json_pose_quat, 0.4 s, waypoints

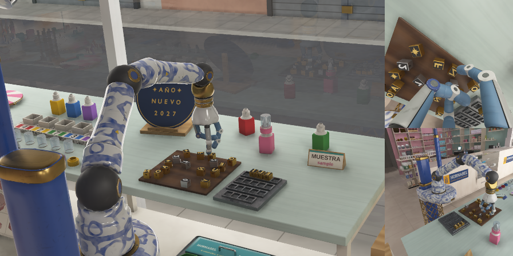R 645 -30 54, -1 0 -100, 1 -100 0, 38, tips 0 28 103, 23 13 146, -23 13 146. Base. Camera -1085 -831 938, 83 41 -39, 41 -91 -9
{"arm": {"position": [0.645, -0.030, 0.054], "rotation": [0.001, -1.000, -0.003, 0.004], "gripper": 0.038, "thumb": [0.000, 0.028, 0.103], "index": [0.023, 0.013, 0.146], "middle": [-0.023, 0.013, 0.146]}, "base": [0.000, 0.000, 0.000]}

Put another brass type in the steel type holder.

{"arm": {"position": [0.646, -0.032, 0.033], "rotation": [0.002, -1.000, 0.001, 0.003], "thumb": [0.000, 0.028, 0.102]}}
